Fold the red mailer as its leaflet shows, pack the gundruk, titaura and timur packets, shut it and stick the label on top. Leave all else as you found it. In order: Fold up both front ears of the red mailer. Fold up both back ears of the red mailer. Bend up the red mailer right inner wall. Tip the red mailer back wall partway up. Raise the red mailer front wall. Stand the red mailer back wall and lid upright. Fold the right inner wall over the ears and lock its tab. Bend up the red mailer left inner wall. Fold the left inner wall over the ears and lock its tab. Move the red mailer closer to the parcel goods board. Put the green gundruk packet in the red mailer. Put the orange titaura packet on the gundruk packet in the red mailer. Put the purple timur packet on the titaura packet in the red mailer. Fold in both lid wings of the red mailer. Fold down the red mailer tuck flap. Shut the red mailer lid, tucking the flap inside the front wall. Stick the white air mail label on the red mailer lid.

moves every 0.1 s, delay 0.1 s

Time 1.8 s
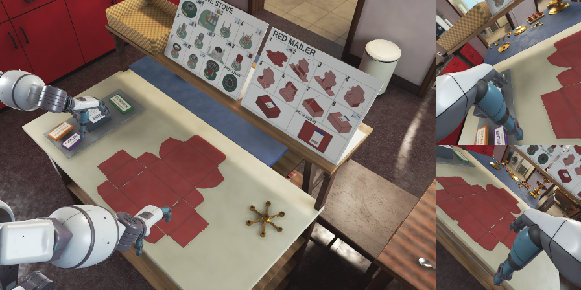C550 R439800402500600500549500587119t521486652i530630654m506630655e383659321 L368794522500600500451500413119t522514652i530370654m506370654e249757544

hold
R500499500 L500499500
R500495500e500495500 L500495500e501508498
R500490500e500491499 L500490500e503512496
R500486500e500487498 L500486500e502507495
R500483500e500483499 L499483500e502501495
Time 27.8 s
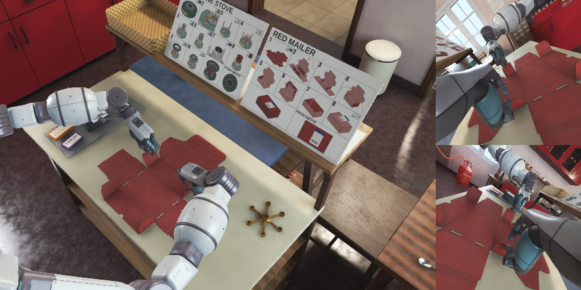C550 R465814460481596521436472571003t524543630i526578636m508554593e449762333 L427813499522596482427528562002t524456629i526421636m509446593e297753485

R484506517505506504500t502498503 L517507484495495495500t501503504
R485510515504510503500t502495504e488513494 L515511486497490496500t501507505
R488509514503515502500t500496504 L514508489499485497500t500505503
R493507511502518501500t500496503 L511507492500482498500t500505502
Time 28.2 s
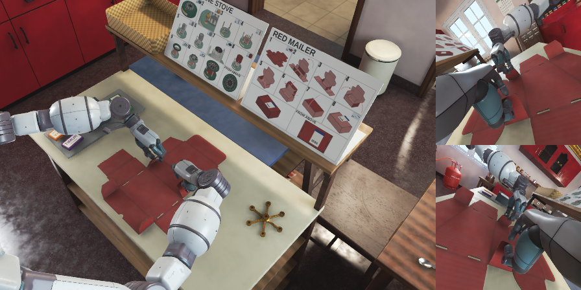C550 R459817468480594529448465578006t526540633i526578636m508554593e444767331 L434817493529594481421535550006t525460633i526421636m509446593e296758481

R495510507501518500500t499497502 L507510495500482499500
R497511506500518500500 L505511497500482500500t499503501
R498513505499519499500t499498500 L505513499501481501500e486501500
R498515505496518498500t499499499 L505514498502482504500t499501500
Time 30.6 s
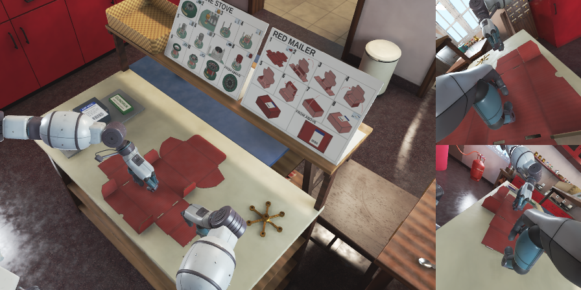C550 R475821415490599510431486571008t524538633i526578636m508554593e452756295 L424829466507600496418508556008t525462632i526421635m509446593e290756483

L499512500t500500501
Lt500501501i500501500
Lt500498501i500504499m500500498
Lt500495500i501508498m500501496
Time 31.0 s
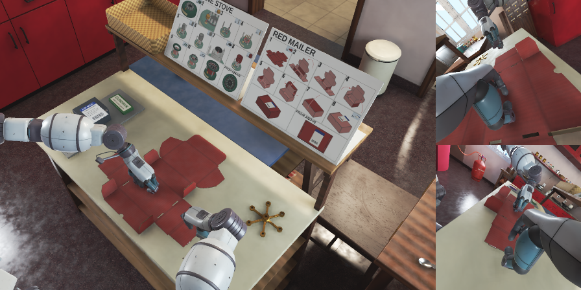C550 R474821414490599510432486572008t524538633i526578636m508554593e452756295 L424829466506600496417508556007t524462630i526423634m509446592e290756483

Lt501491499i502510497
L500510499i501507498m500500496
R501498501 Lt501496501i500502500m500500496
R502497501 Lt500501503i499497502m500500496
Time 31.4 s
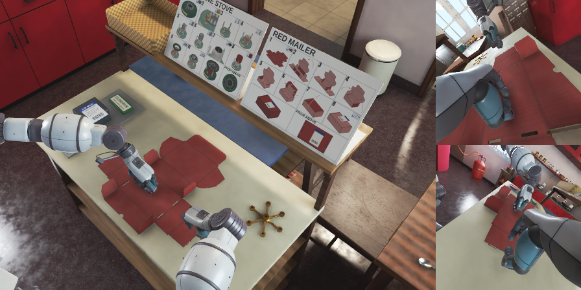C550 R474821414491599510432486572008t524538633i526578636m508554593e453756295 L423830466506600496418507556000t524455629i528430631m509446587e290756483

Re503497500 Lt500503504i499495503m500500496
Lt500504504i499494503m500500496
Lt500505504i499494503m500499497
Li499494503m500499500
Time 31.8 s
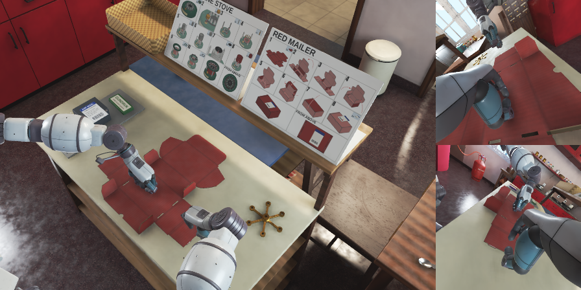C550 R474820414491599510432486572008t524538633i526578636m508554593e453755295 L424830466507600496418508556000t524456629i527428632m509446582e290756483

R501505502 Lt500505504m500500502
R501517504501499500500 Lt500505504m500500504
R500524505 Li499495503m500500504
R500522504 Lt500505504m500500504
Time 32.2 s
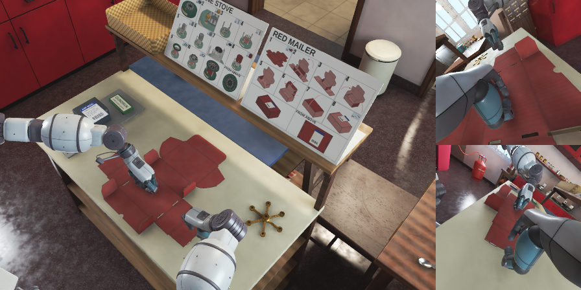C550 R474828416490599510431486571008t524538633i526578636m508554593e452758297 L424830466507600496418508556000t524456629i527427632m509446587e290757483

R498514505 Lm500500504
R494507507
R493498509 Lm500500502
R494488507500500501500 Lt500505504
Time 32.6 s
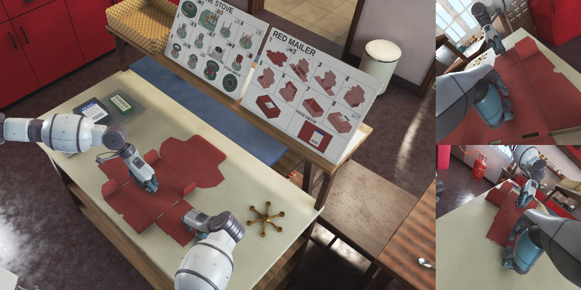C550 R472829418491599510431486571011t524535634i526578636m508554593e451759299 L424830466507600496418508556000t524456629i527426632m509446590e290756483

R496480506501500502500 Lm500500501
R494477507502500502500t501505498
R491478510503500503500t501507497 Lm500500501
R488480512503500504500
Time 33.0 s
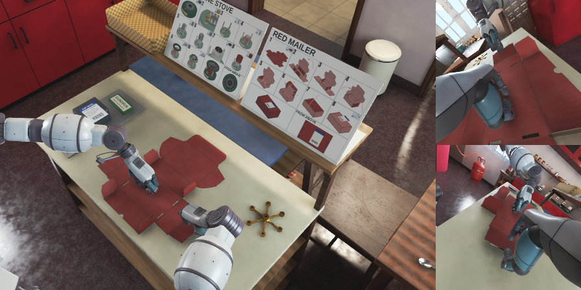C550 R470819420488598513432482571013t524533635i526578636m508554593e452758298 L424830466507600496418508556001t524457630i527426633m509446591e291756483

R486484514504500504500t501509496e501500502
R484487517505500504500t501509497
R483492518505500505500t501509498
R483496518504499505500t501506499
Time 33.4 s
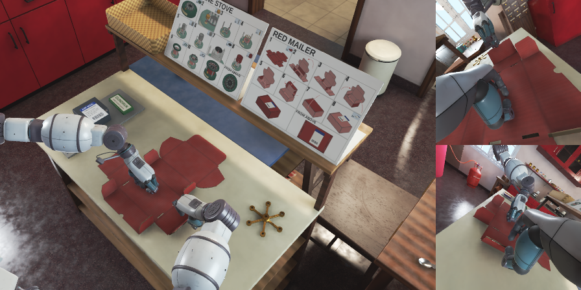C550 R463813427482596519433473569004t524542630i526578636m508554593e451758299 L424830466507600496418508556001t524457630i527425633m509446591e291756483

R485501517t501502500
R488508514499500500500t501499502
R492512508497500497500t500497504i500497500
R499510502496500496500t500497505i501495500
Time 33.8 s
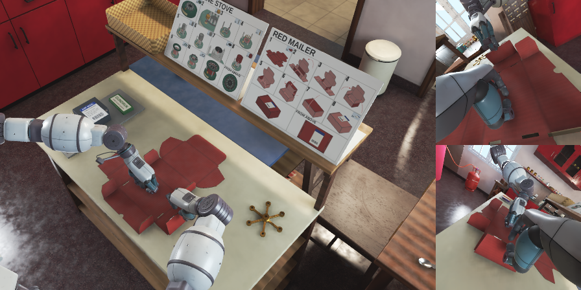C550 R458816431484597517432476570003t524543632i526577636m508554593e450761303 L424830466507600496418508556001t524457630i527425633m509446591e291757483

R503505499496500497500t500496502i500498499
R505501498497500497500t500500499i500498498m500500497
R504502498497500498500m500500496
Rt500505499i500496499
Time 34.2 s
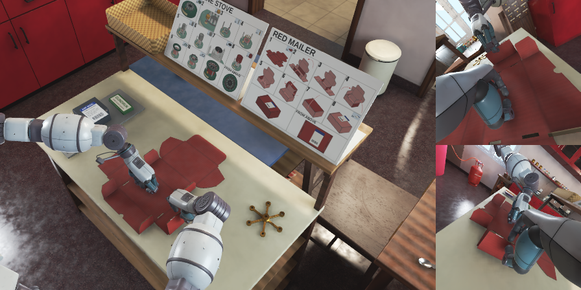C550 R460816429487598513431482570003t524541632i527574634m509554591e451759303 L424829466507600496418508556001t524457630i527425633m509446591e290756483

R501501500i500496499m500500496
R501501500500500500500t500505499m500500496
Rt501504499i501497499m500500496
Rt501504499i501497499m500500496
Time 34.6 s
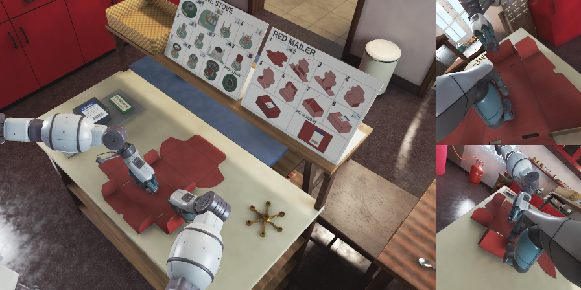C550 R460816429487598513431482571000t524546631i527570633m509554586e451759303 L424829466507600496418508556001t524457630i527425633m509446591e290756483

Rt501504499i501497499m500500496
Rt500505499i500497499
Ri500496499m500501497
Rt501506498i501495499
Rm500501498
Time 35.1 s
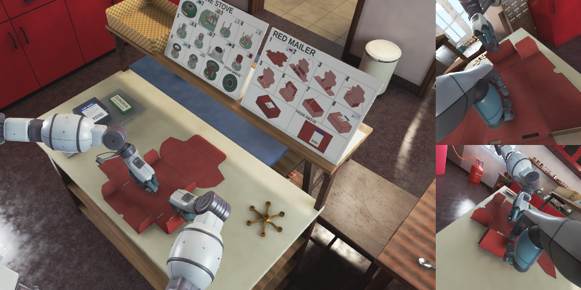C550 R460816429488598513432482571000t524547632i528569634m509555581e451759303 L424829466507600496418508556001t524457630i527425633m509446591e290756483

Rt501507497i501494498m500501498
R500501502500500500500t501508497
R498492503
R496480505
R492474509498500499500
